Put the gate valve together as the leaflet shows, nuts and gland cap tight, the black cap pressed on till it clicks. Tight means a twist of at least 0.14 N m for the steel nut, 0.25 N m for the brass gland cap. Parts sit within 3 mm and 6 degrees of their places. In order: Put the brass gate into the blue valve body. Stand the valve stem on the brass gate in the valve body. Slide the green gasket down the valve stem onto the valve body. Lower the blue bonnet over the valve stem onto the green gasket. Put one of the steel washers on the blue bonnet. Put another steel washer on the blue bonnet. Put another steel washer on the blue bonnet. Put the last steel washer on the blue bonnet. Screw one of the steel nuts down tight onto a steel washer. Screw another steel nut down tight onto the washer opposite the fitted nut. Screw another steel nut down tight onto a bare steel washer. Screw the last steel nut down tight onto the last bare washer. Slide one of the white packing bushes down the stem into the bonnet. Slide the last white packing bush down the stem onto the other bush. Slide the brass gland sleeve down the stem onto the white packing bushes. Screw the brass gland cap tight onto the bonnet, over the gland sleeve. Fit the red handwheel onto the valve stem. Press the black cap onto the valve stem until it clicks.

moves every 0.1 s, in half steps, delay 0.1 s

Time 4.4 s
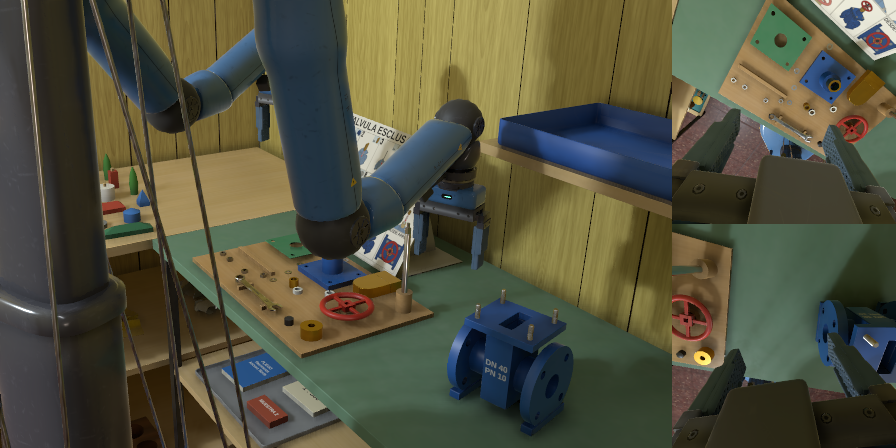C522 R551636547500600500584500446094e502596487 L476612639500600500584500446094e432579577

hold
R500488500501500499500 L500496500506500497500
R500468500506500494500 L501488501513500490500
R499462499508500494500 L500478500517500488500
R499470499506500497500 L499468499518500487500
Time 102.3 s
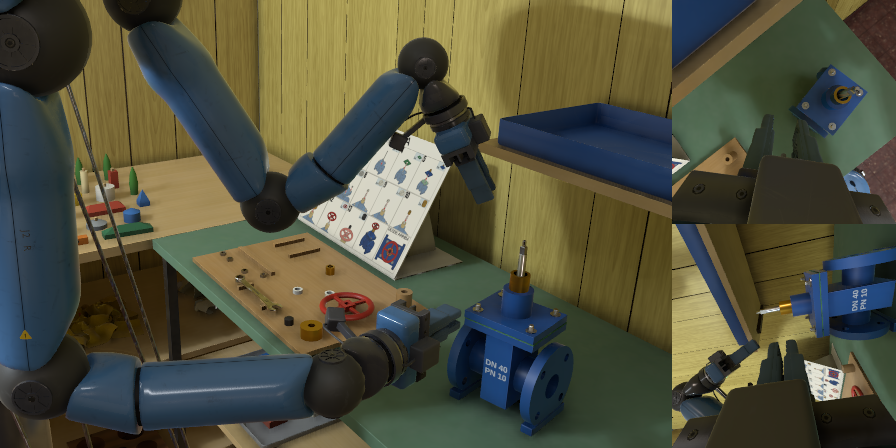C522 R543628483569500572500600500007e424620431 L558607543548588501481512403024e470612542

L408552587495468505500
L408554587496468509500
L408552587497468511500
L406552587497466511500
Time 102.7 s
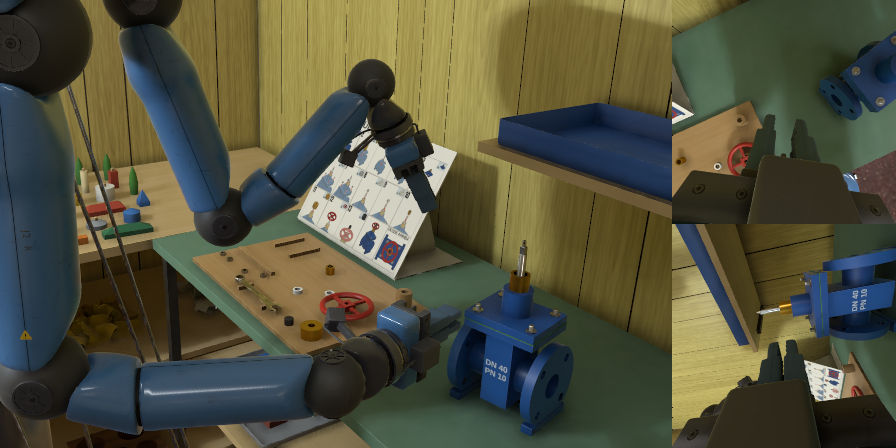C522 R543628483569500572500600500007e424620431 L541617559544589507501508400021e456617544

L406554587495466514500
L406554585496466516500
L406552585496466516500
L406552585494466516500
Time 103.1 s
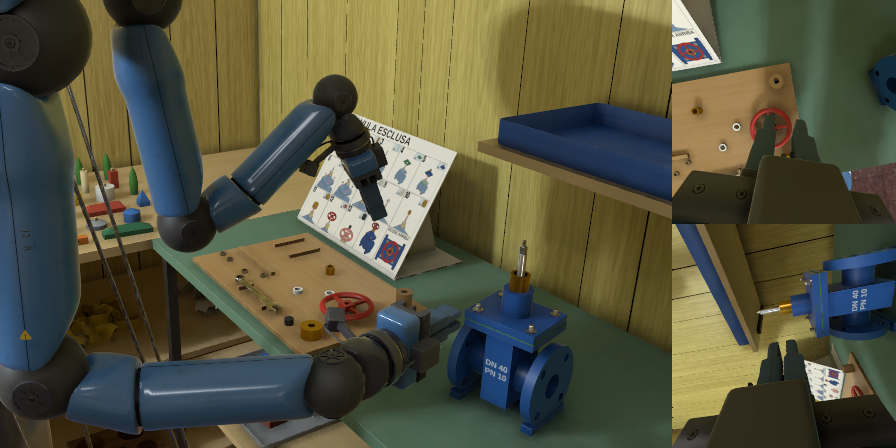C522 R543628483569500572500600500007e424620431 L520628578533594514525505403021e441620544

L406552585494466516500
L405554583492466516500
L405552583492466516500
L405552583489468515500
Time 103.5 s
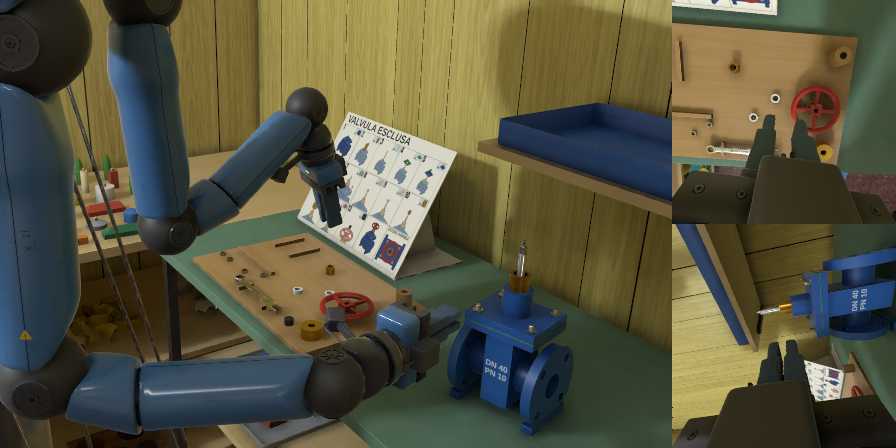C522 R543628483569500572500600500007e424620431 L499640596519597514548504412021e435621543

L407552583487470516500
L407552581487470514500
L405552581485470514500
L405552581484470512500
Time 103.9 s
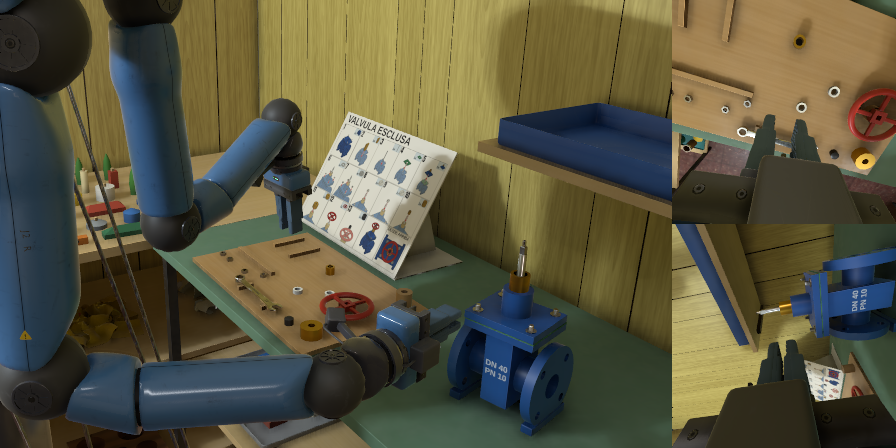C522 R543628483569500572500600500007e424620431 L476652616505600505568501427021e437620549

L409550582491472506500
L412550584499474502500
L411548582500476502500
L418544576500478502500
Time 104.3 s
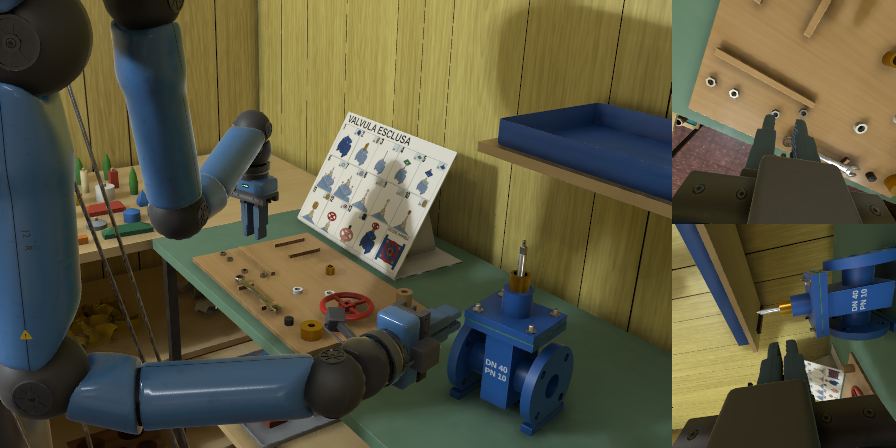C522 R543628483569500572500600500007e424620431 L457663634501600499582499442021e436618560

L430538565502482501500
L447530552502486501500
L464520536502490501500
L478512520
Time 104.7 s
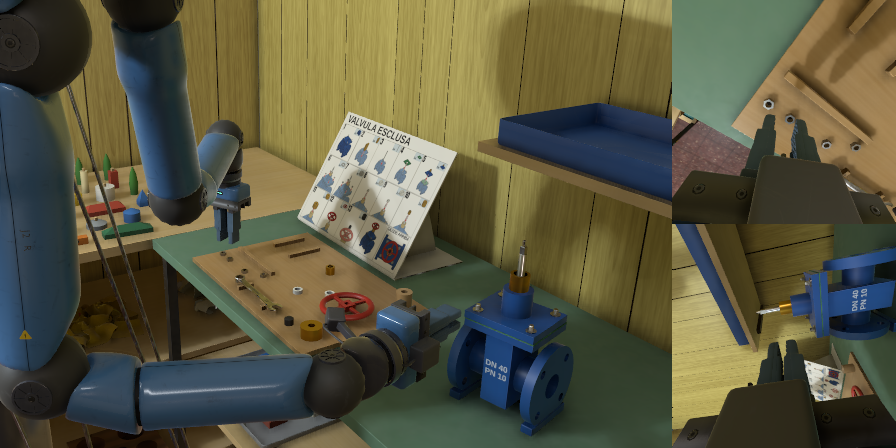C522 R543628483569500572500600500007e424620431 L443671647500600499588500453021e435616568

L490504509500498500500
hold
L500500500
hold
